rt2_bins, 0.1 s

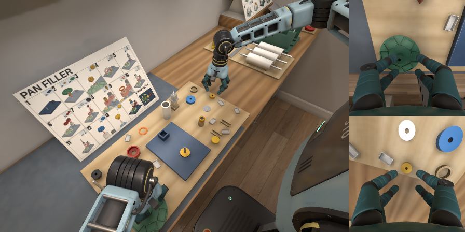R 471 -283 55, 0 0 -100, 95 31 -1, 37, tips 19 -26 131, 19 27 131, -19 27 131, -19 -26 131. L 341 244 73, 0 0 -100, 0 -100 0, 36, tips 19 26 131, 19 -26 131, -19 -26 131, -19 26 131. Base. Camera 204 261 608, 43 -43 -79, -74 -67 -3

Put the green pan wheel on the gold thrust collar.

0 128 128 128 128 128 128 171 128 128 128 128 128 128 128 128 128 128 128 128 125 131 124 128 128 128 174 128 128 128 128 128 128 128 128 128 128 128 128 128 128 128
